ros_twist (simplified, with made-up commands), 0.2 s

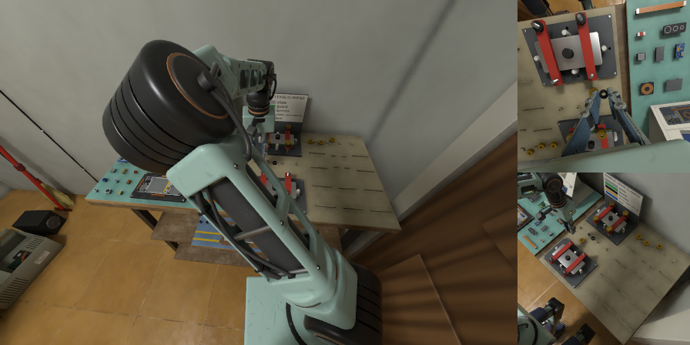R 487 135 94, 1 0 -100, -2 100 0, 18. Base. Head 0 49. Camera -2 135 559, 66 0 -75, 0 -100 0

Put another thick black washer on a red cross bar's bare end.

twist: {linear: {x: -0.129, y: -0.066, z: -0.013}, angular: {x: 0.00, y: 0.00, z: 0.00}}
gripper: {position: 0.009}
cmd_vel: {linear: {x: 0.000, y: 0.000}, angular: {z: 0.00}}
head: {pan: 0.00, tilt: 0.00}
